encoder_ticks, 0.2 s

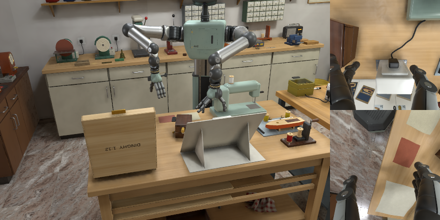R joints 114 59 -128 124 -68 1 106, 423 -303 950, 1 1 -100, 71 71 1, 126, tips 0 -75 145, 23 74 147, 0 74 147, -23 74 147. L joints 96 15 -113 69 -71 13 74, 628 115 934, 0 -2 -100, -34 94 -2, 117, tips 0 68 145, 23 -103 129, 0 -66 147, -23 -101 131. Torso joints 783. Base. Camera 2246 211 1675, -88 -22 -41, -22 97 -4
3343,2717,597,3462,1269,2055,3259,126,0,-75,145,23,74,147,0,74,147,-23,74,147,3141,2224,766,2832,1239,2200,2891,117,0,68,145,23,-103,129,0,-66,147,-23,-101,131,783,0,0,2048

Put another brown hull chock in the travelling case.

3343,2719,596,3461,1269,2054,3256,126,0,-75,145,23,74,147,0,74,147,-23,74,147,3148,2320,762,2929,1252,2182,2826,100,0,59,145,23,-103,129,0,-55,147,-23,-103,129,783,0,0,2048
